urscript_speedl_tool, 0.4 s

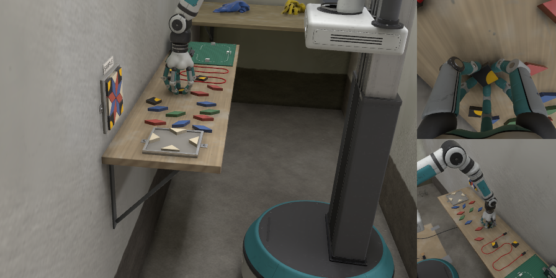R -86 629 1710, 0 100 -1, 20 -1 -98, 40, tips 0 -30 146, 27 -8 146, 15 23 146, -15 22 146, -27 -9 146. Base. Camera 645, 2 44 90, 100 -4 0

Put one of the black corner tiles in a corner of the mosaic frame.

speedl(in_tool([-0.004, 0.034, -0.065, 0.00, 0.00, 0.02]), a=5)
rq_move(214)
set_thumb([0.000, 0.000, 0.000])
set_index([0.000, 0.000, 0.000])
set_middle([0.000, 0.000, 0.000])
set_ring([0.000, 0.000, 0.000])
set_little([0.000, 0.000, 0.000])
set_base([0.000, 0.000, 0.000])
